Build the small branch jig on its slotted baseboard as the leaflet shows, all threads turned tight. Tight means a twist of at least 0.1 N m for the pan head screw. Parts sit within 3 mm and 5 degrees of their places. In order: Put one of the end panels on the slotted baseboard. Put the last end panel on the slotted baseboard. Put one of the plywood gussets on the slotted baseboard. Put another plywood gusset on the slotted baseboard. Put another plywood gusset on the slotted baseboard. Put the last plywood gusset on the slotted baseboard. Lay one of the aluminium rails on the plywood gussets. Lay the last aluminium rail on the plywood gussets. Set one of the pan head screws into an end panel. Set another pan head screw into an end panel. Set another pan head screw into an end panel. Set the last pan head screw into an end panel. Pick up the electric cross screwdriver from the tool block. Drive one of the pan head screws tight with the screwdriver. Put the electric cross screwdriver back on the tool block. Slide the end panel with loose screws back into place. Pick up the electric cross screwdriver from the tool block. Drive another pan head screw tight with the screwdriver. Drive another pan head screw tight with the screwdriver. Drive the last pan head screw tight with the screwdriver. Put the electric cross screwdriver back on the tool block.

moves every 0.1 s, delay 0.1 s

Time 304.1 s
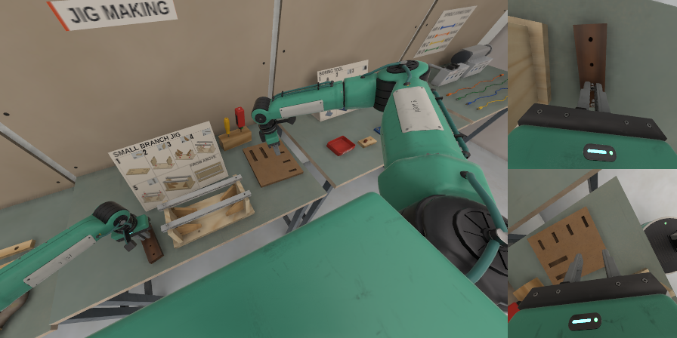C552 R529638387535594503509500400038e591551357 L392681306500600500410500457009e355597225

L504458501500502500500
L510447503500505500500
L520445505500508500500
L530447509500511500500
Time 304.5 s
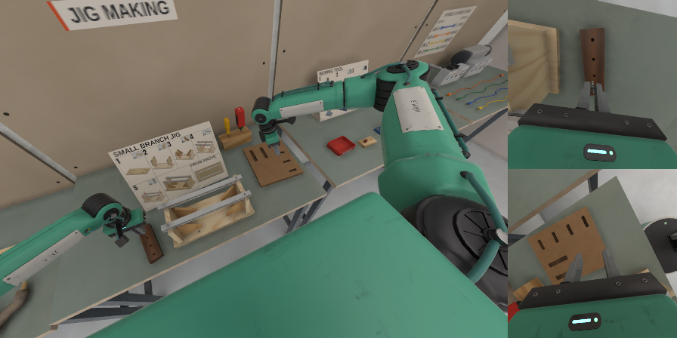C552 R530638387535594503509500400038e592551357 L394666307500600500408500460009e353592225

L541455513500512500500
L548464516499512500500
L554473517499512500500
L557479518500512500500
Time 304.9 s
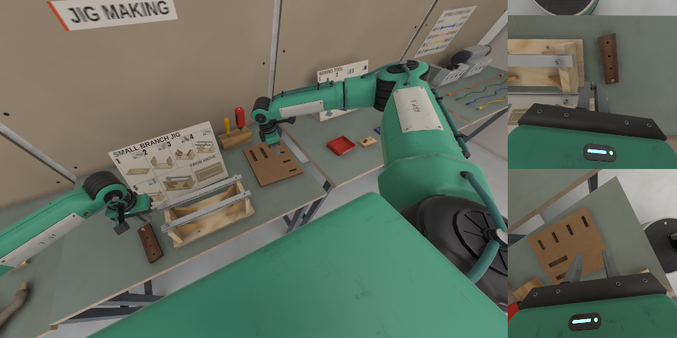C552 R530638387535594503509500400038e592551357 L409647312500600500403500476009e354588237

L558485518500511500500
L559489519500511499500
L559492519500511499500
L559495519500512500500
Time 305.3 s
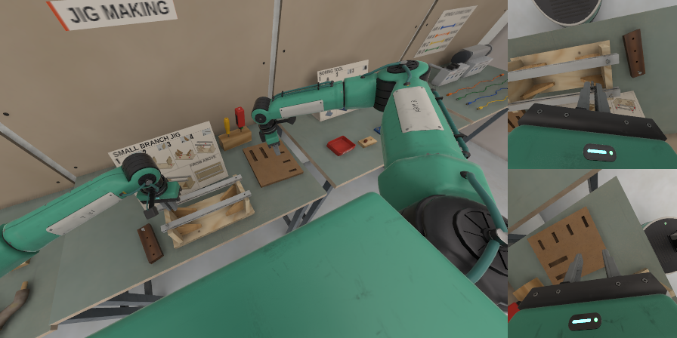C552 R530638387535594503509500400038e591551357 L433640320500600500400500493009e364590258

L559497519501512500500
L560498519501512499500e544506542
L560499519500511499500e547505539
L559500519500511500500e549502537
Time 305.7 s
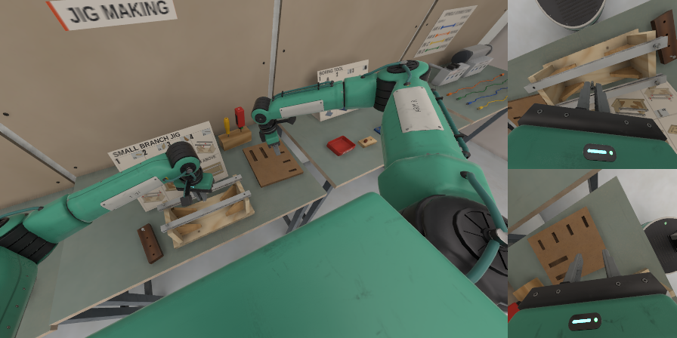C552 R529638387535594503509500400038e591550357 L458639329500600500401500510009e381592277

L558501519501512500500e550500533
L555504517501512500500
L546510514501510500500
L535514511501507499500
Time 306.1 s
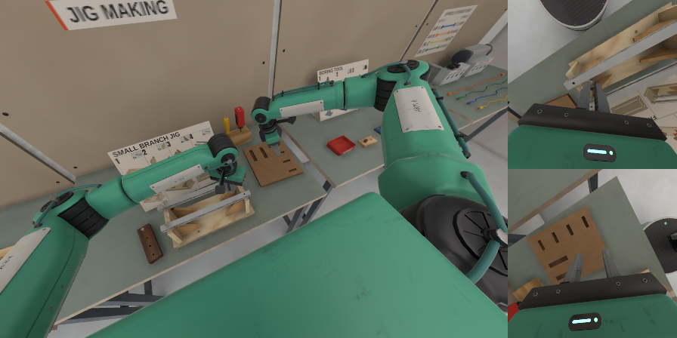C552 R529638387535594503509500400038e591550356 L483640337499600499404500527009e402592292

L518511505501504499500
L505503501
hold
hold
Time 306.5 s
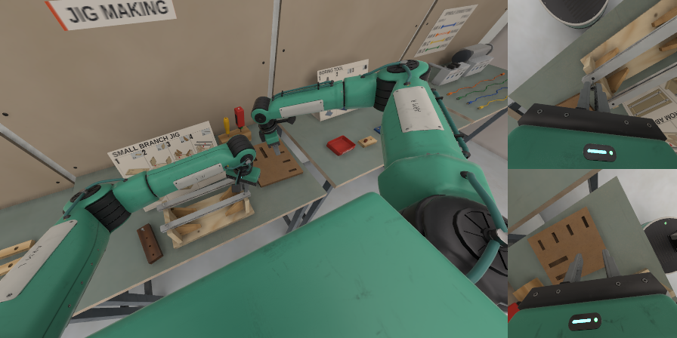C552 R529638387535594503509500400038e591550356 L492644340500600500406500534009e411593295

hold
hold
L499503497
L498506496
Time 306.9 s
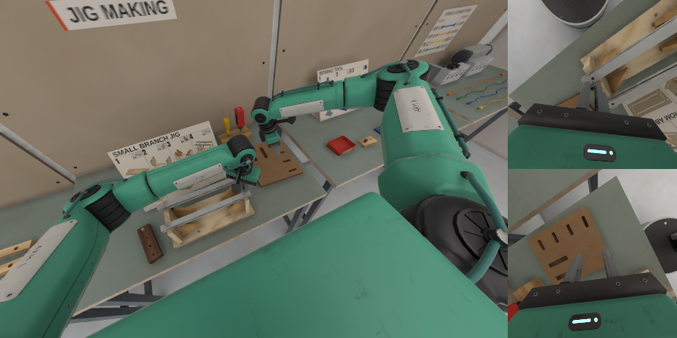C552 R529638387535594503509500400038e591550356 L493644340500600500406500534009e411593295

L498508496
L499506498
L499503499
hold
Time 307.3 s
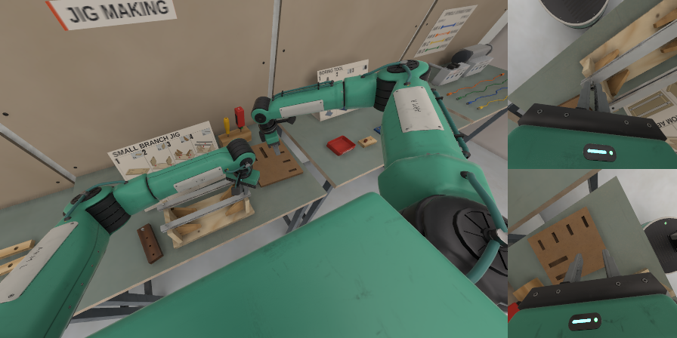C552 R529638387535594503509500400038e591550357 L492647339500600500406500533009e411594294

hold
L500499498
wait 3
L499499498
hold
hold
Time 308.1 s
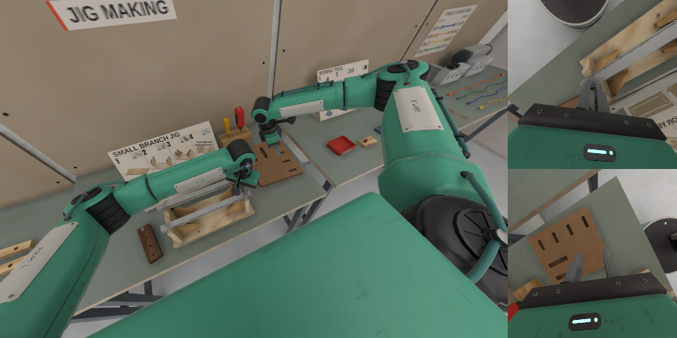C552 R529638387535594503509500400038e591550356 L492647339500600500406500534009e410594294

hold
L499506499
L499513499500500500516
L500510498
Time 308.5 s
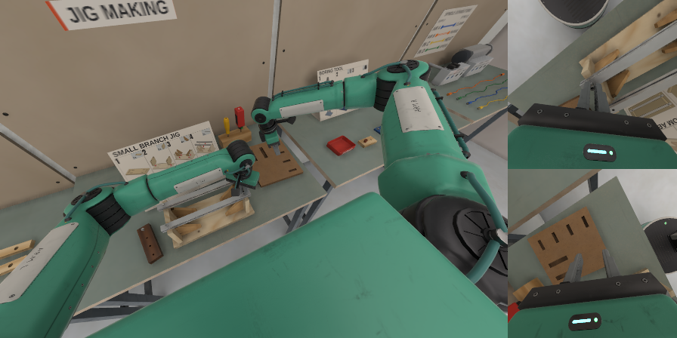C552 R529638387535594503509500400038e591550357 L492649339500600500406500533009e410595294

L500503498
hold
hold
hold
L486487492e487499495
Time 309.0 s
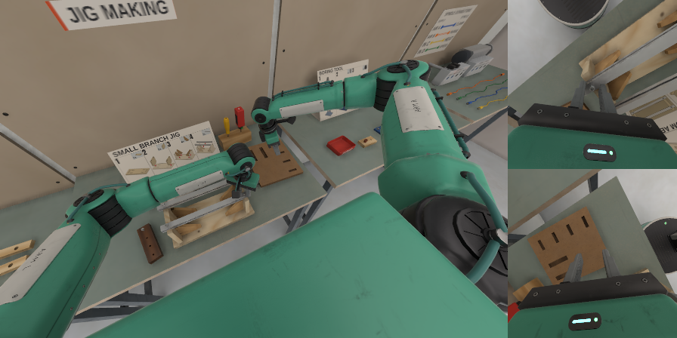C552 R529638387535594503509500400038e591550357 L492651339500600500406500533025e411596294

L471477485
L456480480500499500500
L448490476500497500500
L443496475500492500500e451501468
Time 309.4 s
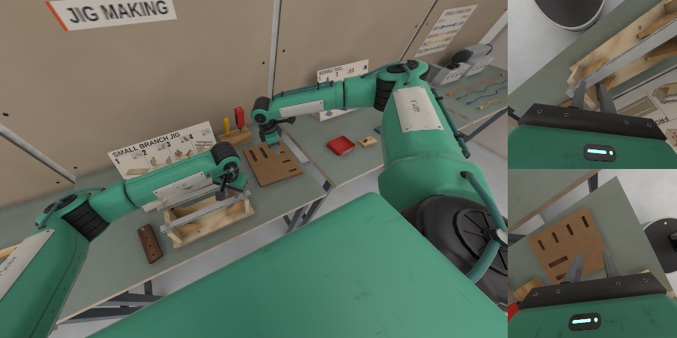C552 R529638387535594503509500400038e591550357 L479645333500600500405500533025e400594289

L442498477500487500500e452502463
L442499478499484500500e455501461
L441500479499483500500e457498459
L441501481500483500500e461496457
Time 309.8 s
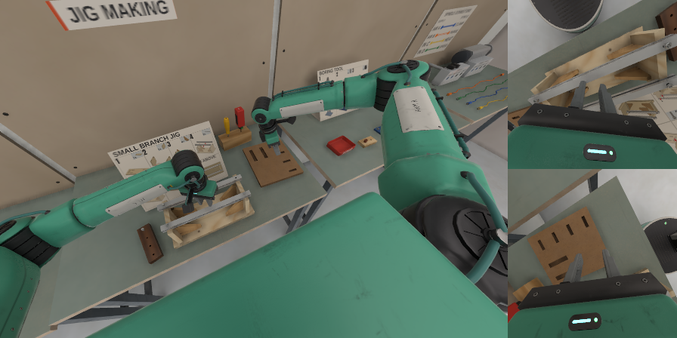C552 R529638387535594503509500400038e591550357 L455644324500600500401500514025e379594274

L440501482500483501500e464494456
L439502484500483501500e467494455
L440504486500483500500
L439506488500483500500
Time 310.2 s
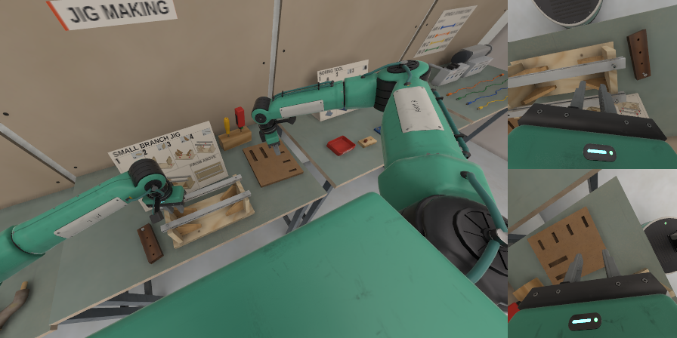C552 R530638387535594503509500400038e592550357 L429645317500600501401500489025e364592256

L440508489499483500500
L441513491500483500500
L443518494500485500500
L448527496500489501500
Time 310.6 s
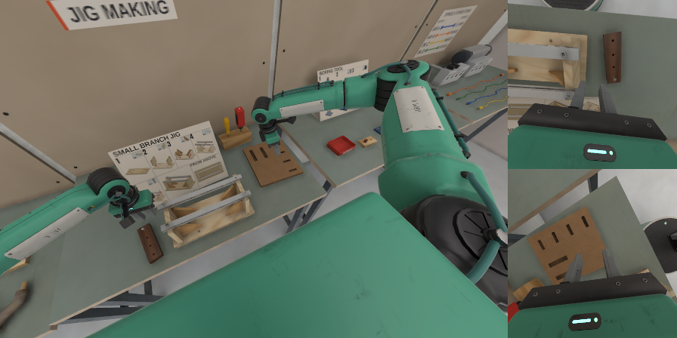C552 R530638387535594503509500400038e592550357 L404650314500600500406500465025e354588237

L455536498500494501500
L468541500
L480541500
L490533500
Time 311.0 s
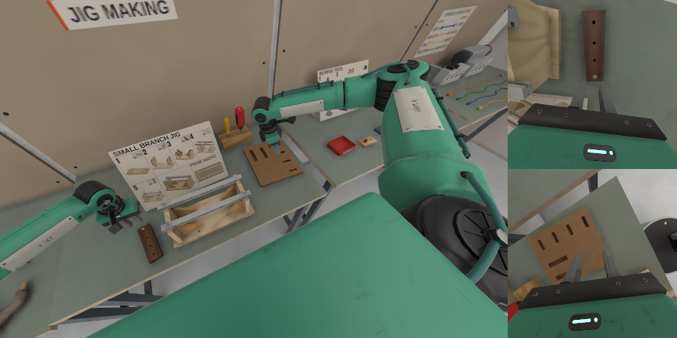C552 R530638387535594503509500400038e592550357 L387665314500600500410500457025e353590229

L495523500
L499512499
hold
hold
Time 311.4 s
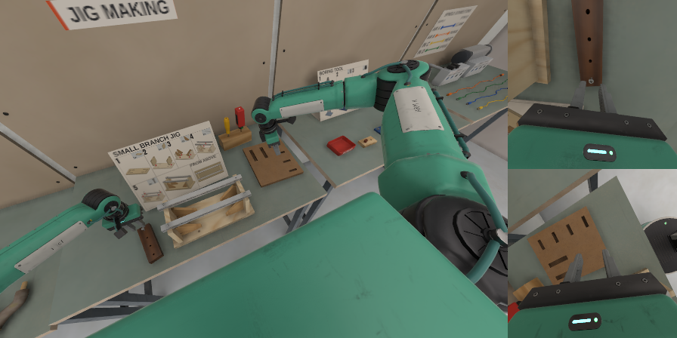C552 R530638387535594503509500400038e592550357 L385674314500600500409500458025e354594229

hold
hold
hold
L501499500
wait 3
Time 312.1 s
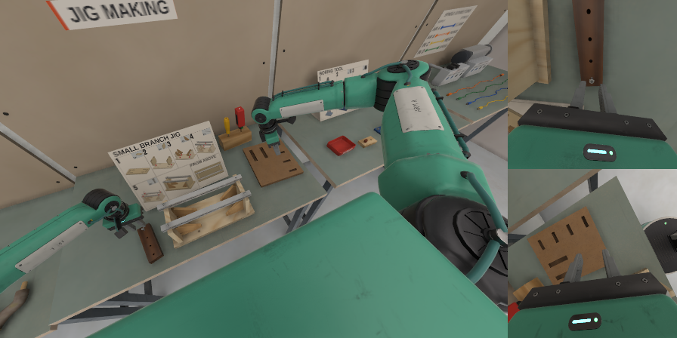C552 R530638387535594503509500400038e592550357 L385674314500600500409500458025e354594229

L501508500
L501515500
L502517499
L501513499
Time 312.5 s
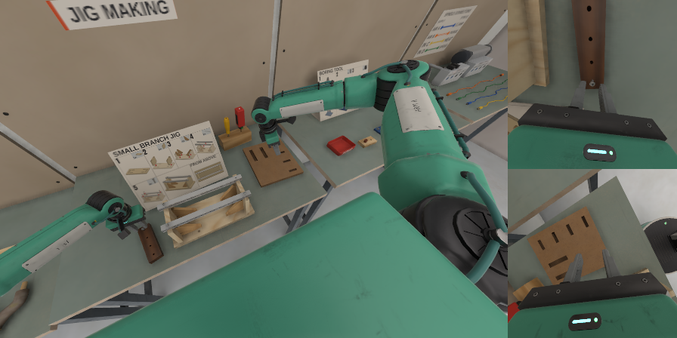C552 R530638387535594503509500400038e592550357 L386678314500600500409500458025e355595230

L500507499
hold
hold
L501499499500500500474
hold
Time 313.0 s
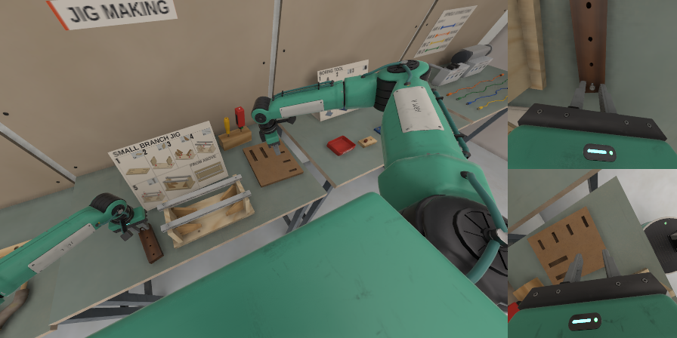C552 R530638387535594503509500400038e592550357 L386681314500600500409500458025e356597230

hold
L500500500
hold
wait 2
L500489499
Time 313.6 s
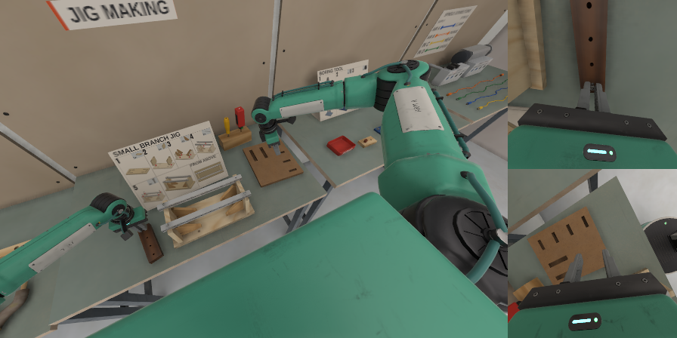C552 R530638387535594503509500400038e592550357 L386681314500600500409500458009e356597231

L501476501501501500500
L505460511501505501500
L511453522501509502500
L520452532501513502500
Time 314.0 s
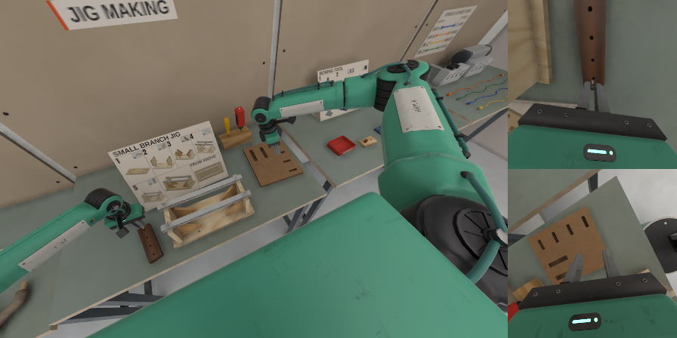C552 R530638387535594503509500400038e592550357 L387672316499600501408500460009e355593231

L527458537501514502500
L534463539501514502500
L539467538502514502500
L544471536502513502500
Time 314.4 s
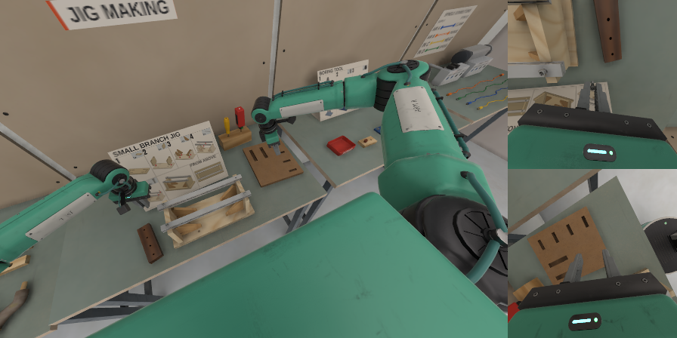C552 R530638387535594503509500400038e592550357 L397654331497600503402497479009e358589246

L547475534501512501500
L550479532501512501500
L552481530501511500500
L555484527500511500500
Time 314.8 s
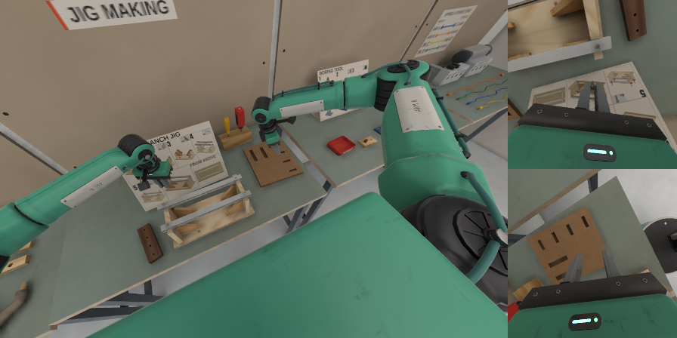C552 R530638387535594503509500400038e592550357 L416643346495600505400495497009e367586265

L557487525500511500500
L559490521500510500500e542500538
L561493518499510499500e544501535
L561496514498510498500e545501532
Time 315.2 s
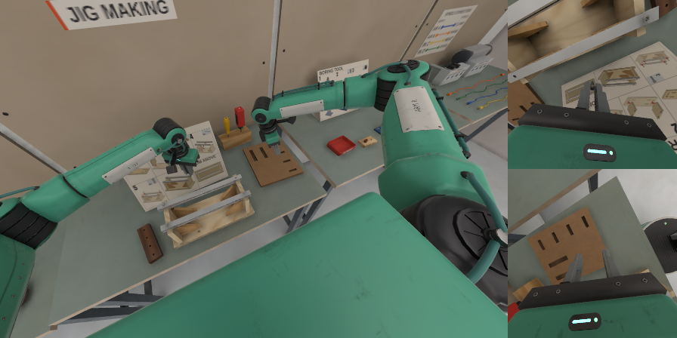C552 R529638387535594503509500400038e592550356 L440638357496600505401495513009e383584282

L562498511498510498500e547501529
L561501506498510498500
L560505501498509498500
L550512496499506499500
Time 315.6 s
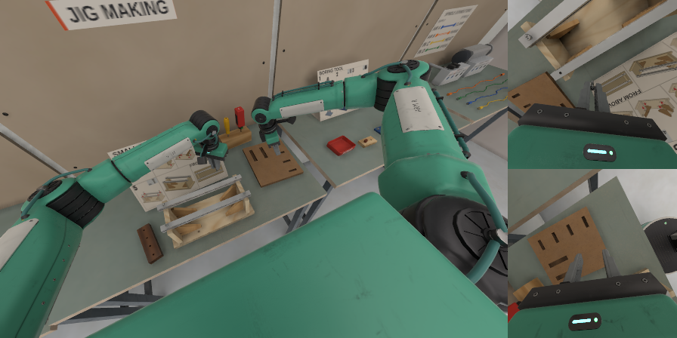C552 R529638387535594503509500400038e591550356 L466638362499600502404498528009e402585294

L537516493500503499500
L519512494500502499500
L506503497
L500499499500500500500
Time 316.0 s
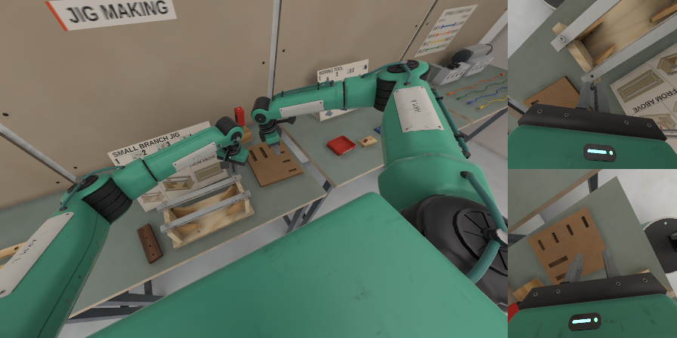C552 R529638387535594503509500400038e591550356 L483643361500600500406500534009e413587298

hold
L499499498
L498503496
L497507493
